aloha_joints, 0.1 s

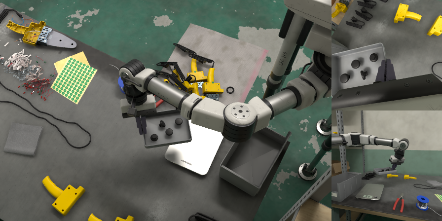R joints 22 105 102 78 94 104 -135, 625 -454 175, 40 32 -86, 62 -79 0, 2. Torso joints 589. Camera 1062 -54 1561, -35 -24 -91, -49 87 -4
[0.389, 1.833, 1.772, 1.364, 1.648, 1.820, -2.349, 0.02, 0.589]

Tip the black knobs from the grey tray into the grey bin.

[0.278, 1.897, 1.797, 1.516, 1.514, 1.830, -2.547, 0.00, 0.588]
